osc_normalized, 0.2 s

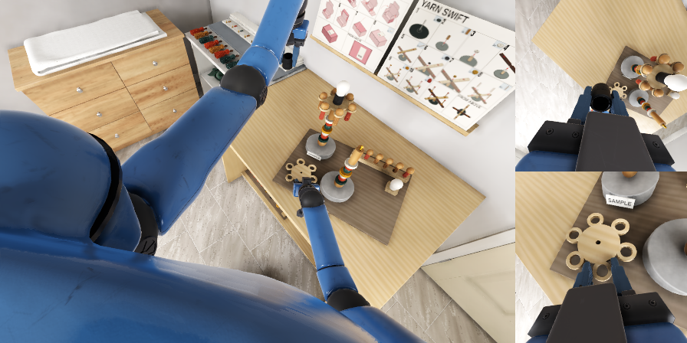R 591 54 47, 66 26 -71, 36 -93 0, 36. L 775 239 448, 14 2 -99, 12 -99 0, 35. Base. Camera 94 30 874, 48 23 -85, 43 -90 0

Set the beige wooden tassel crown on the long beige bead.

[0.011, -0.019, 0.224, 0.004, -0.008, 0.000, 0.44, 0.000, 0.000, 0.000, 0.000, 0.000, 0.000, 0.41, 0.000, 0.000, 0.000]
